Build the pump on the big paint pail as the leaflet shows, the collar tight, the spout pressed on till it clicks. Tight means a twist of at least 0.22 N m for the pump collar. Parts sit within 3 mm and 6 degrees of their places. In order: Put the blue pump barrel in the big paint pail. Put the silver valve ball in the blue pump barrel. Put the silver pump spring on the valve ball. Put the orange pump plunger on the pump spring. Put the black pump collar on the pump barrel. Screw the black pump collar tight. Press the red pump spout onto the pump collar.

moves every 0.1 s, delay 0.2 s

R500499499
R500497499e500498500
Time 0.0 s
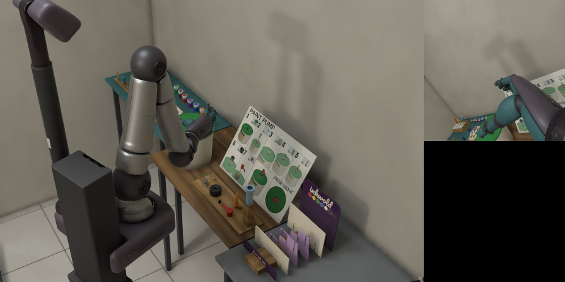C535 R481751643469519593590473535096t515488623i521606624m504606625r487607622l472604602e455667574

R500491499e500491500
R500482498e500483500
R500473498e497475496
R500467498e494470492
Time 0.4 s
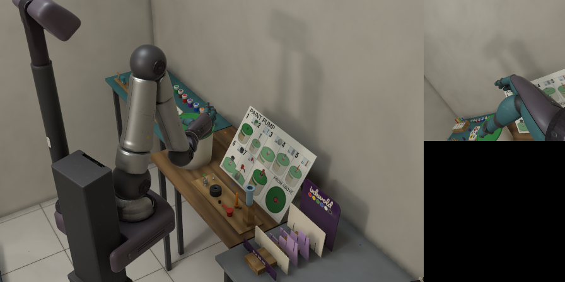C535 R481749643469519593590473535096t515488623i521606624m504606625r487607622l472604602e455666573

R500467499e495470493
R500469499e497471496
R500472499e500473500
R500473499e501473502
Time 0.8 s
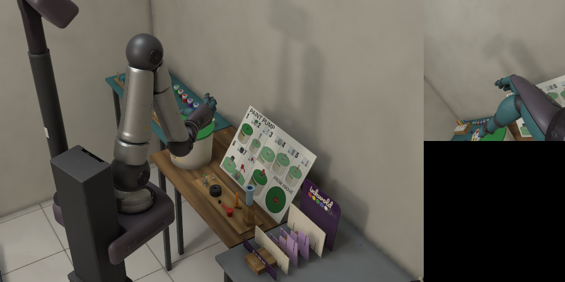C535 R481738643469519593590473535096t515488623i521606624m504606625r487607622l472604602e453655571

R500474499e503474504
R500479499e508476510
R500487499e507484509
R500494499
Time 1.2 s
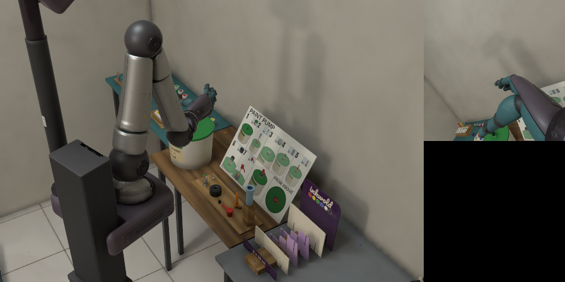C535 R481731643469519593590473535096t515488623i521606624m504606625r487607622l472604602e453648571

hold
hold
hold
R500499498 B501504498
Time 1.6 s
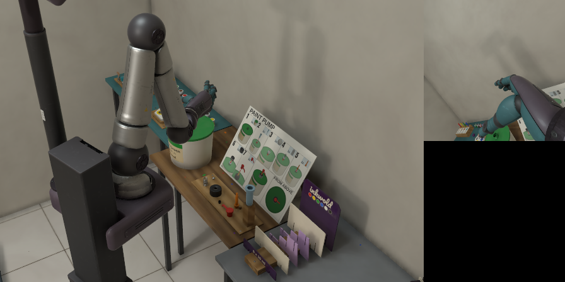C535 R481728643469519593590473535096t515488623i521606624m504606625r487607622l472604602e455645574

B503512495
B505522492
B507532489
B509540485
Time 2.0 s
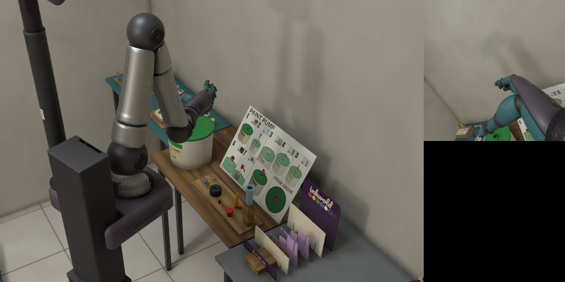C535 R481728645470519594590473534096t515488623i521606624m504606625r487607622l472604602e454645575

B511547482
B512553480
B514559479
B515562477
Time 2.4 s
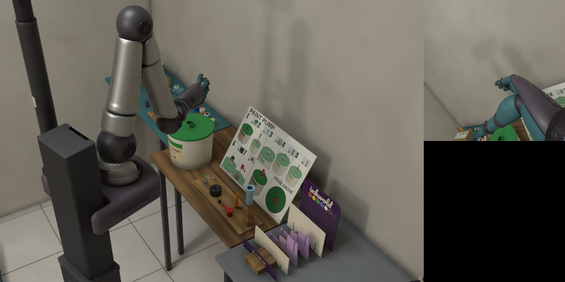C535 R473728660475519595592473529096t515488623i521606624m504606625r487607622l472604602e443645592

B516565476
B516566475
B516566475
B515564476
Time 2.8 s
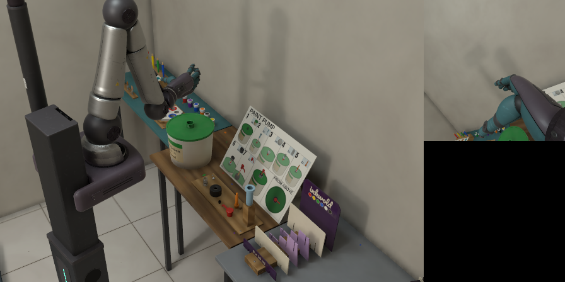C535 R466728678481519596593473524096t515488623i521606624m504606625r487607622l472604602e433645609

B514561477
B513556478
B512551481
B510544484
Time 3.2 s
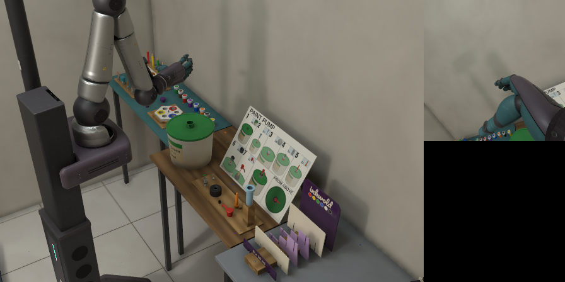C535 R460728698488519597595473517096t515488623i521606624m504606625r487607622l472604602e422645632

B508536486
B507528489
B505519493
B502510496
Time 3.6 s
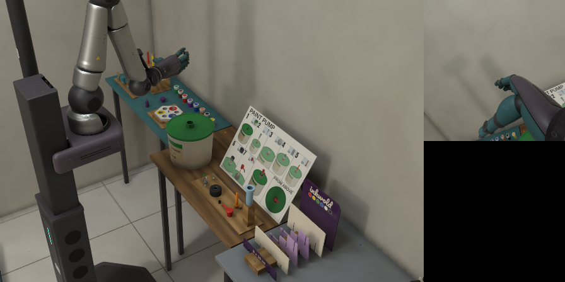C535 R457728712493519598596473512096t515488623i521606624m504606625r487607622l472604602e414645651

hold
hold
hold
hold
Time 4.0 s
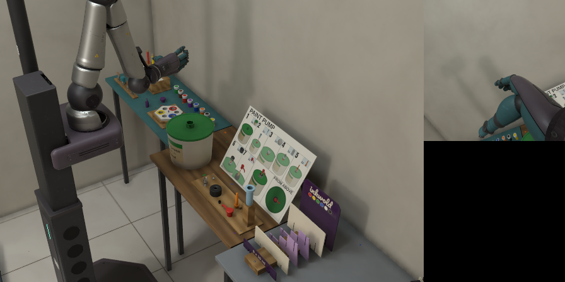C535 R457728713494519598596473511096t515488623i521606624m504606625r487607622l472604602e413645653

hold
R501501498
R507505496497501498500
R517512494493503496500
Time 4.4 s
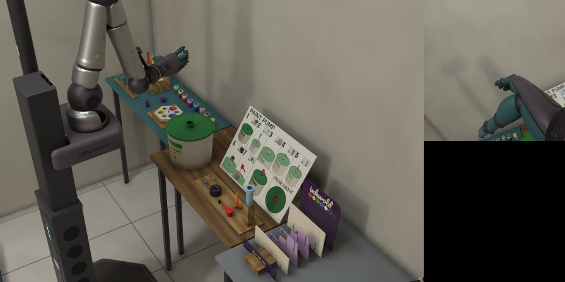C535 R456728714494519598596473511096t515488623i521606624m504606625r487607622l472604602e413645653

R530523490487505492500
R542535484481507489500
R554546475474508486500e531517522
R563556464467509484500e535523526
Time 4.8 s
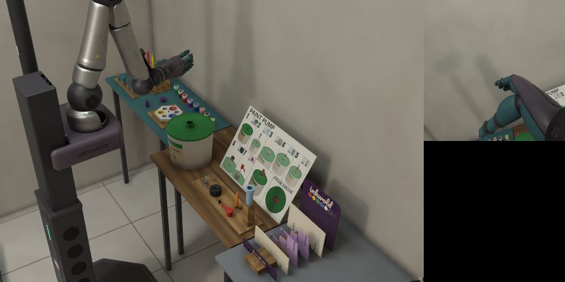C535 R465735711500531595594468511096t515488623i521606624m504606625r487607622l472604602e418647656

R569565451461508482500e540528528
R572571436455506481500e544534528
R572573422450503481500e546539527
R568571410446500482500e546543525
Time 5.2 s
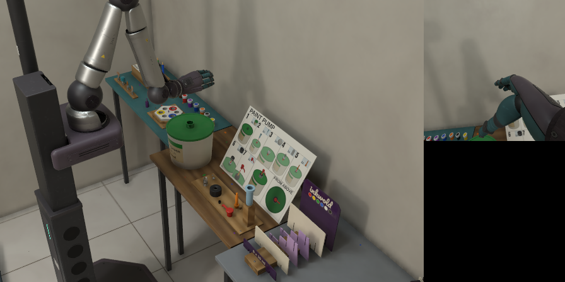C535 R487757697517564575588456518096t515488623i521606624m504606625r487607622l472604602e431655665

R561566401444498483500e544546523
R553558396444495486500e541548520
R545548396446493489500e536549518
R537536402449491492500e531547515
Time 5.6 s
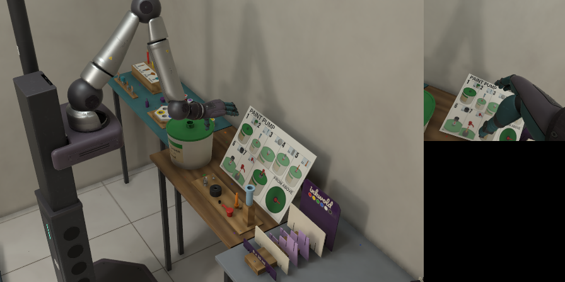C535 R509781664531591526579460547096t515488623i521606624m504606625r487607622l472604602e447670672

R530526411454490494500e526543512
R523517426461490497500e520535509
R516511442470492498500e515529506
R511506460479494499500e510521505
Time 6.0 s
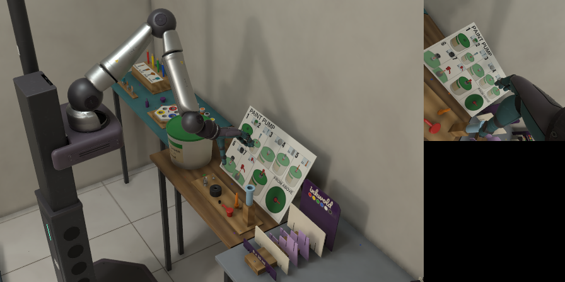C535 R519791635537591484571483568096t515488623i521606624m504606625r487607622l472604602e455681675

R505502477488497499500
R502500489
R500500497498500500500
R499500499
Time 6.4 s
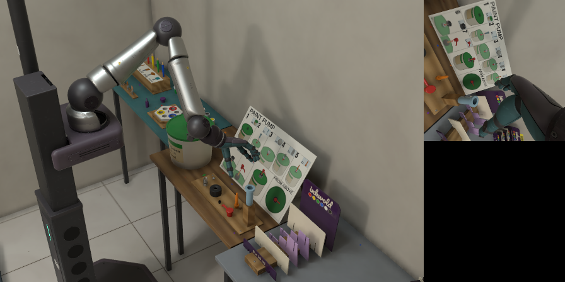C535 R523793622540585465566500575096t515488623i521606624m504606625r487607622l472604602e459689677

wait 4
R499499499
hold
hold
R499499499
Ri499500500m500491500r500498500
Ri497500500m500470494r500475500l501490505
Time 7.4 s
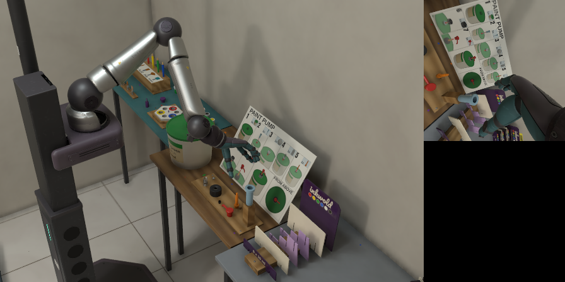C535 R523793621540585465566500575096t515488623i521606624m504606625r487607622l472604602e459690677

Ri495500500m501448474r501445484l504460505
Ri495500500m502450454r502442458l507438483
Rm502472458r502464448l506450456
Rr501489463l503478457
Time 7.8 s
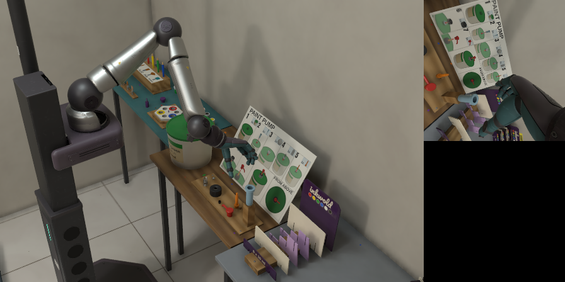C535 R523793621540585465566500575080t515488623i517605624m505561608r488562613l475575609e459689677

Rr501499485l500498475
Rr501500496l500500494
Rr500500499l501500498
Rl501500498
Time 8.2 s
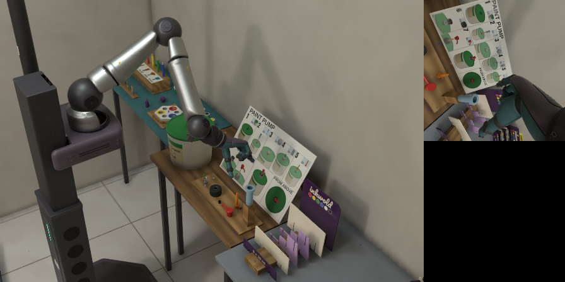C535 R523793621540585465566500575072t515488623i515605624m506544575r490540567l479538562e459689677

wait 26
R501503499t500509502i500485502
R503508499t500512502i500483502
R508517498t500513501i500485501
R512524498t500510500i500489500
R516530498t500509500i500497500
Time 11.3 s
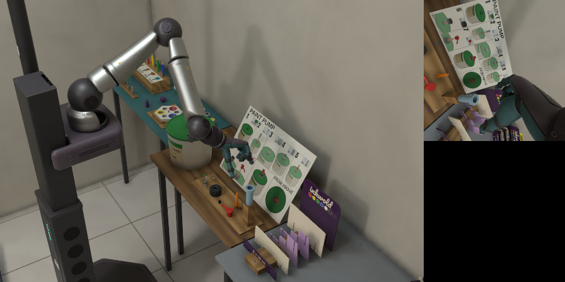C535 R523793621540585465566500575058t515495625i515593626m506544575r490540566l479538560e459690677

R516531497t500510500i500496500
R513526497t500503500i500495500m500500499r500500499l500501499
R509519498t501517498i502478497m500500497r500500497l500501498
Rt500501500i500499500m500499500r501500500l500501500
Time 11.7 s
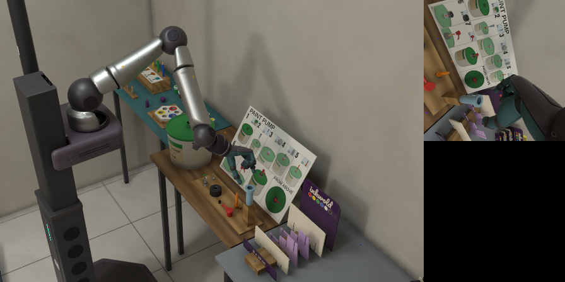C535 R528802621539585465566500575041t515508625i515584626m506544575r490540566l479538560e464698675

Rt500501500i500502500r500500501
Rt499495500i499511501m500500501l500500501
hold
hold
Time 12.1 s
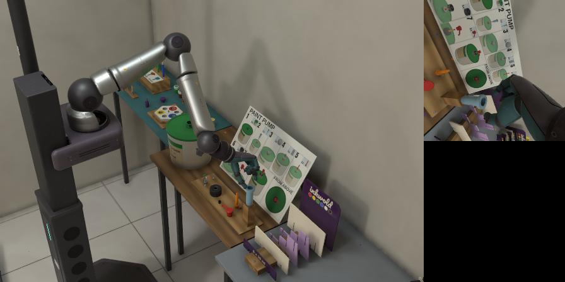C535 R531807620539585465566500575030t515514625i515577625m506543574r490540566l479540559e466702673

Rt500499500
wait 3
R499503499t500501500
R499507499t501512499i501489499m500500499r500500499l500500499
R500514499t500503500i500497500m500500501r500500501l501500500
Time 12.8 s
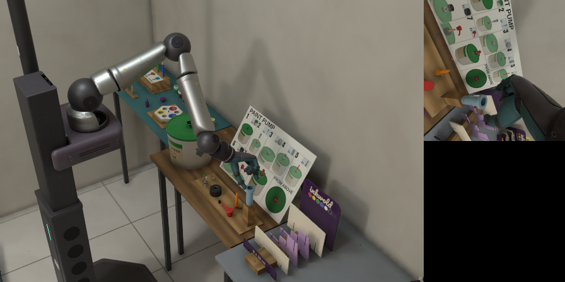C535 R531807620540585465566500575035t515512624i515581626m506544574r490540566l478539560e466702673

R500518499t501516498i501484498m500500499r500500499l501500499
R500518500t499496500i499504500m500500501r500500501l500499500e505518500
R499515500
hold
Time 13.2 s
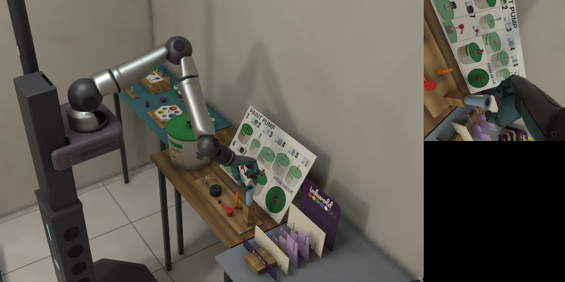C535 R531813620539585465566500575018t515523624i516570625m506544574r490540566l479539559e468706673

Ri500503500
hold
hold
hold
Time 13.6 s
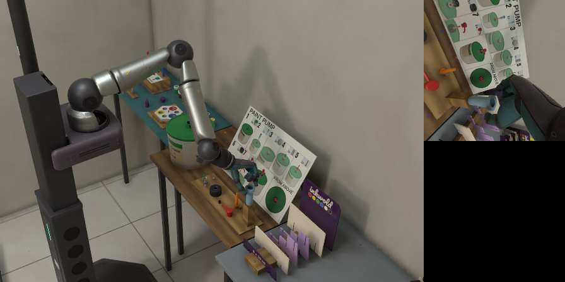C535 R531815620540585465566500575031t514515624i515579625m506544575r490540567l478539559e468709673

Rt501506500i500495500
hold
Ri500495500
Rt500504500i500495500
Ri500495500
Rt500503500i500495500
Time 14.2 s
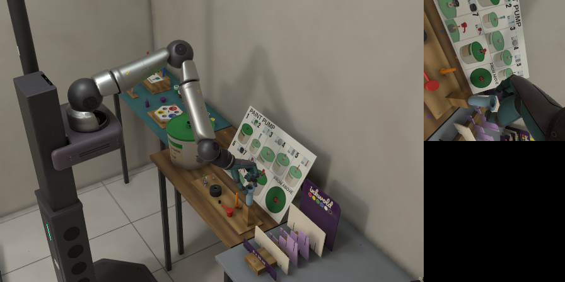C535 R531815620540585465566500575023t515521624i515574625m506544575r490540567l478539559e468709673

Rt500503500i500495500
Ri500497499m500500499r500500499
Rt500509498i501491498m500500497r500500497l501501498
Rt501516496i502485496l501501497
R499497499t501517496i502484496m500500497r500500497
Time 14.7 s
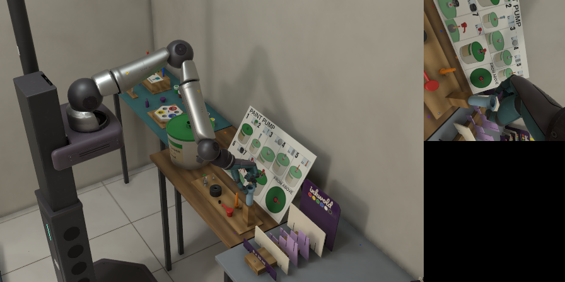C535 R531815620540585465566500575019t515522624i515570626m506544574r490540566l478539559e468709673

R499492499t501517496i502483496m500500497r500500497l501500498
R499480499m500500497r500500497l501500498
R499467500m500500497r500500497l500500498
R499454500m500500497r500500497l500500498
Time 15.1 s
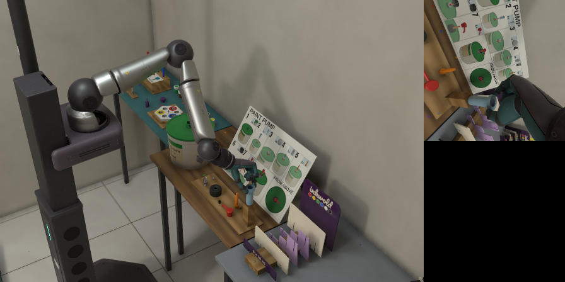C535 R531814620540585465566500575017t515524624i515569625m507544571r490540563l479539556e468708673

R499444500e482458504
R498443501m500500497r500501497l500501498e479458505
R496449504500499500500
R491457514500498500500m500500497l500501498
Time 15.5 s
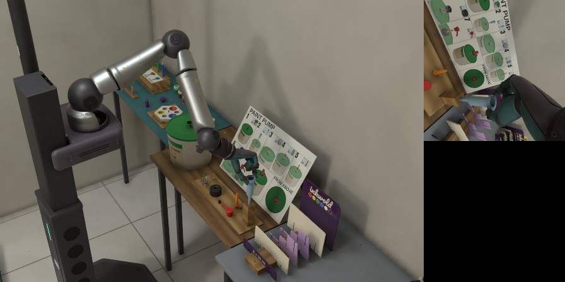C535 R531801620540585465566500575017t515524624i515568625m507544567r490540559l479540554e465698674

R484464527500495500500
R476468540500492500500m500501498r500501499l500501499
R470472550500488500500e460469520
R467474555500485500500e458470520
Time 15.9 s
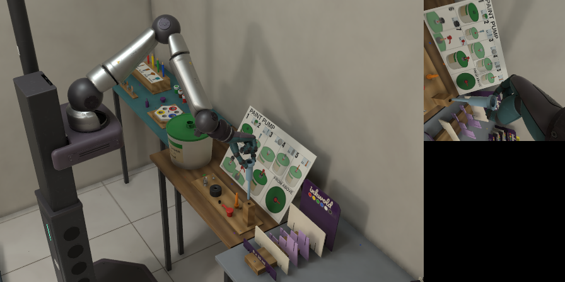C535 R529786624541585466565500576017t515524624i515568625m507544564r490541557l478541551e457685676

R465477557500483500500r499502499e457472518
R465479558500482500500e456472514
R465481558501482500500e455473510
R465482559501482500500e454474507
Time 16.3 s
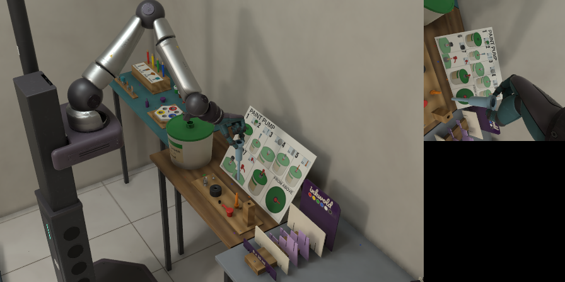C535 R518776644546584473550500586018t515524624i515568625m507545562r490543556l478542551e439672684

R465483559501482500500e455476505
R465483559500483500500e454477503
R465485559500483501500e456478500
R465486559500483501500e457480497
